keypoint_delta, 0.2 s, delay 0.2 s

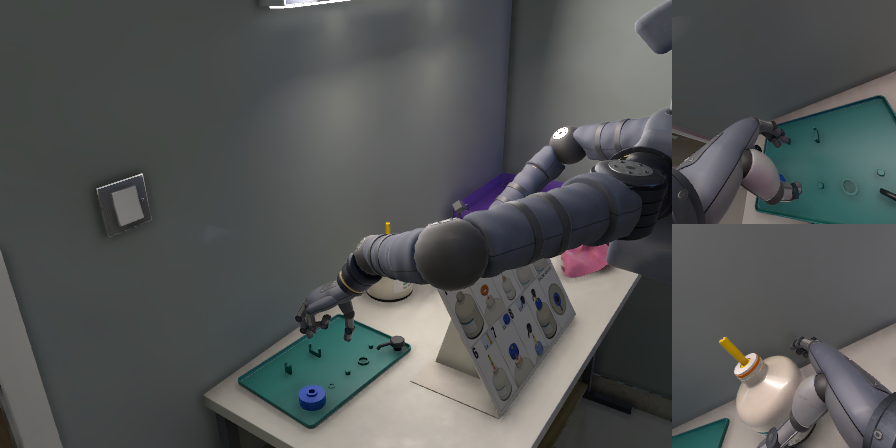R 123 689 1350, -83 39 -41, -45 0 90, 96, tips 15 -30 113, 21 123 113, 4 123 114, -13 124 110, -29 119 91. L -51 671 1000, -1 100 1, 95 1 -31, 61, tips 15 -9 124, 24 -85 125, 6 -85 125, -10 -40 66, -21 -39 60. Base. Camera 775, -2 40 92, 100 6 0

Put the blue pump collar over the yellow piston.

Rt500500500i500500500m500500500r500501499l500501498 L466536425510500518494501481t500500500i500500500m500500500r500500501l500500501 B500500500
